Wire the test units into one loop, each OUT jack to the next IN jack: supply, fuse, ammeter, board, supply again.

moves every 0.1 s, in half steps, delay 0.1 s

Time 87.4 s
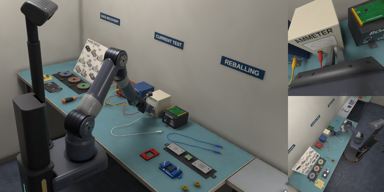C528 R532749665557564551567500426010e476637600

R498496496500500500524
R487484487
R473468475
R464456456502504500500
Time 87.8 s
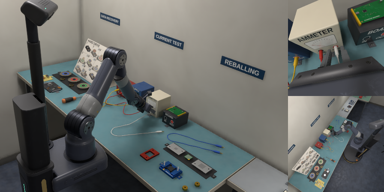C528 R529746663557565551567500426034e473634598

R467454436500510500500
R489470409500526500500
R514490385500540500500
R523500375500548500500
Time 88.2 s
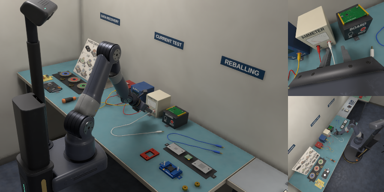C528 R526739645565564541553501415034e468626589

R519502379500548500500
R512504394500540500500
R509508414500530500500
R519520449500520500500
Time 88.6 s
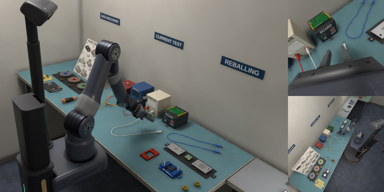C528 R529740622574564521526501404034e468624585

R527530481498510500500
R520524497
hold
hold
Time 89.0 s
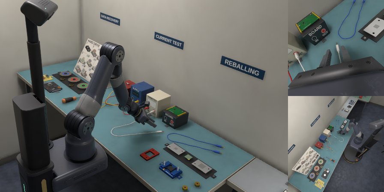C528 R533745620575564517522500402034e473627588

hold
hold
R512512501500502500500
R524526503500504500500
R532536504
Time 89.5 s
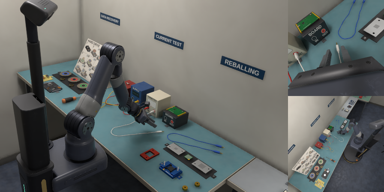C528 R535747620575564516521500402034e475630590

R532538504500504500500
R524534503
R516528501
R512524501
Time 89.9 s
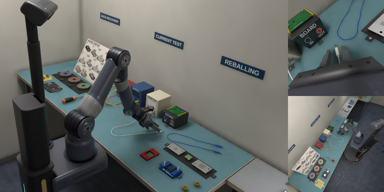C528 R541754621575564514519500402034e481636594

R508522500
R504512500
hold
hold
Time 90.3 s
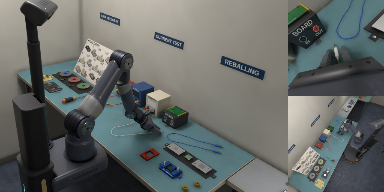C528 R542758622575564514519500402034e483639596

R500502498502500500466
hold
hold
R500502504
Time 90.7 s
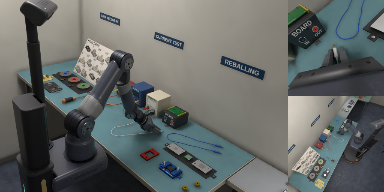C528 R542758621576564514518500402015e484639596

hold
hold
hold
hold
R500476500500500500500
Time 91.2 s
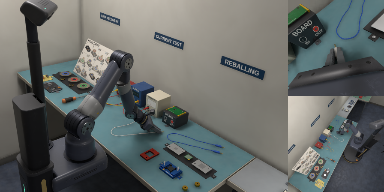C528 R542758621575564514519500402010e484639596

R500450502500498500500
R497438510494486498500
R493440524486472497500
R492454544480456493500
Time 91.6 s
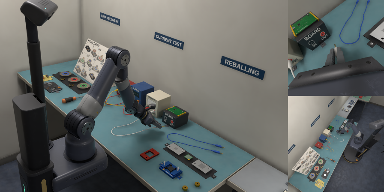C528 R542747624574564519529495404010e478630589

R495470560476446491500
R499482560479450489500
R503488554483456487500
R508510538488470491500
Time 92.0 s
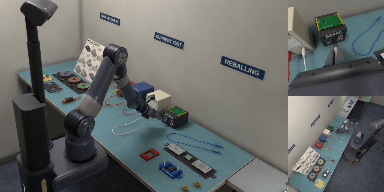C528 R541742637569562536560477423010e477629588

R515528527496486496500
R511522513
R504506502
hold
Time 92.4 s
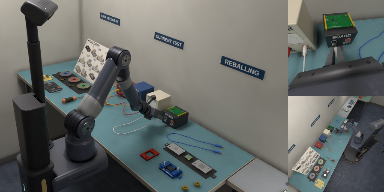C528 R543746641568562539564475428010e480633591

hold
hold
R504508502498500500500
R508516506
R510512509
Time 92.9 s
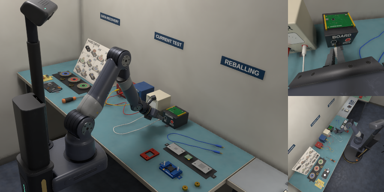C528 R544748642568562538564474428010e481635592

R512502509
R512498509500498500500
R510500509
R510500507
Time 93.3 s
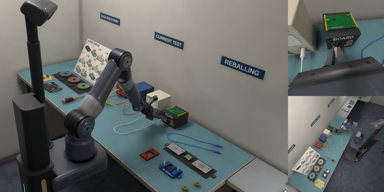C528 R547749644568562539565474429010e482636593

R510498507
hold
hold
hold
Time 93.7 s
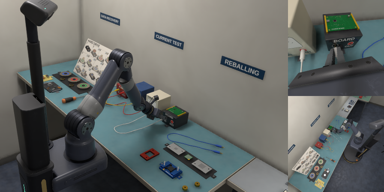C528 R547749645567563539565474429010e483636594

hold
R508496504
R513496511
R517496513
R517496513
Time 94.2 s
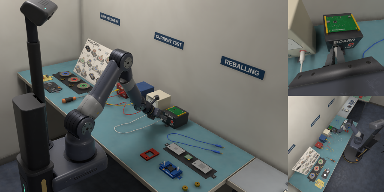C528 R548749646567563539565474429010e483637594

R517496511502500496500
hold
hold
R504496502
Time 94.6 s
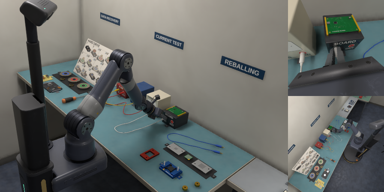C528 R549749646567563538565474429010e483637594

R498496496
R496496496
hold
hold
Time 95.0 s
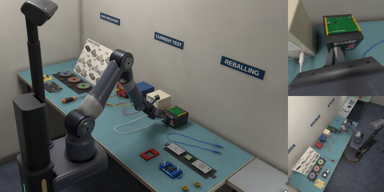C528 R549749646568562539565474429010e483637594

R500496496500500500514
R498496496500500500524
R485484489
R469470480
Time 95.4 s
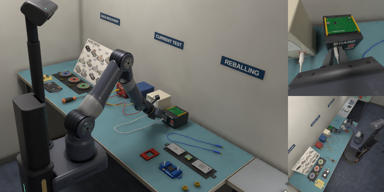C528 R548748646568562539565474429030e482636593

R468458466
R480456453500502500500
R523468437502512502500
R568482426504524504500
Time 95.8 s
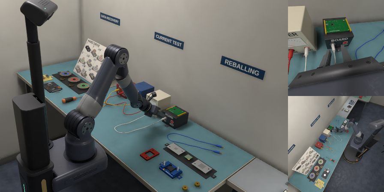C528 R546740636569562537562474426034e478628585

R592492421508536504500
R594496419510544505500
R592498419510548507500
R594498419512552505500
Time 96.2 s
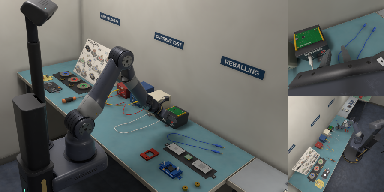C528 R566738619575563519538482409034e486630580

R592498419512554503500
R590498419512554503500
R590498419512552501500
R592496421512552499500
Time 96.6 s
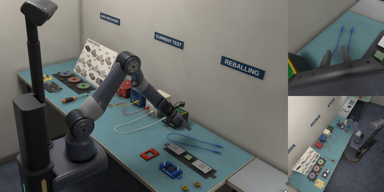C528 R587738602576564494500491400034e495636578

R584496426510546497500
R576498434510538497500
R569504444508530496500
R558512455504522498500
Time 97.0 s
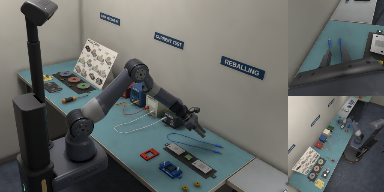C528 R604739588573564477470499405034e505644575

R544524472502512498500
R533530482
R517518491
R504504496
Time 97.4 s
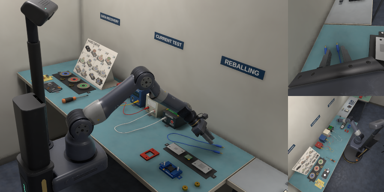C528 R612744584572564473465500406034e510651574

hold
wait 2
R498498500500502500500
R500500498
R508514494
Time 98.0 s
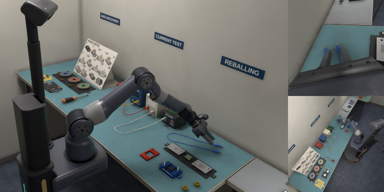C528 R612744584572564473465500407034e511652575

R519528491500502500500
R525536489500504500500
R527538487500504500500
R521532489
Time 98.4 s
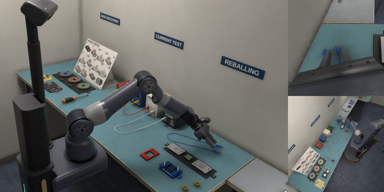C528 R617751582571564471463499407034e515660575

R514528493502502500500
R510522495
R506522496
R502512498
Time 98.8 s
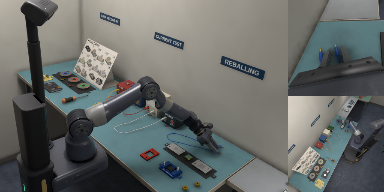C528 R620757581570565471461500408034e518665575

hold
hold
R498500498500500500466
hold
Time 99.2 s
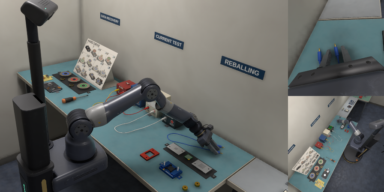C528 R620758580570565470461500408029e518666575

hold
hold
hold
hold
